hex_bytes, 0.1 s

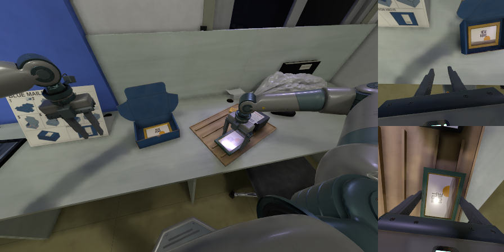R 252 580 445, 0 100 0, 56 0 -83, 119. L -398 398 341, 0 100 0, 93 0 36, 44. Base. Head -20 46. Camera 612, 0 72 69, 100 0 0

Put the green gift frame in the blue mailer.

7FD7FD7BE8008008001AF800800800800800800A78800800800800800
